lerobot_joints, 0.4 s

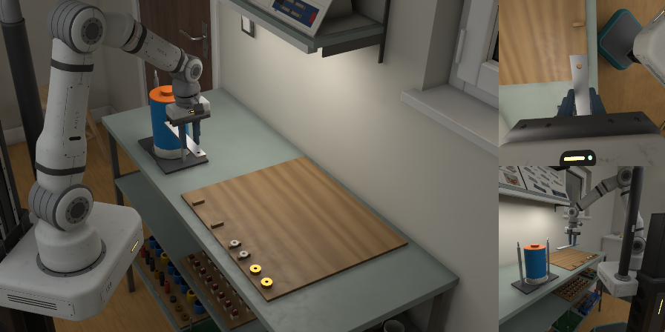R joints -66 11 118 0 51 -68, 236 389 200, 1 0 -100, -71 -70 -1, 27. Torso joints 531. Base. Camera 764 -1030 1099, -20 81 -54, 97 25 0
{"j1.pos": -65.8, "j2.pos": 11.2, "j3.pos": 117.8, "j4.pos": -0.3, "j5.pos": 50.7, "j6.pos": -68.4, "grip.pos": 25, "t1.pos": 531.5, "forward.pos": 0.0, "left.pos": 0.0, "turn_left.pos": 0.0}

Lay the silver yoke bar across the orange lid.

{"j1.pos": -74.8, "j2.pos": 12.7, "j3.pos": 104.6, "j4.pos": 0.4, "j5.pos": 62.3, "j6.pos": -60.3, "grip.pos": 0, "t1.pos": 531.5, "forward.pos": 0.0, "left.pos": 0.0, "turn_left.pos": 0.0}
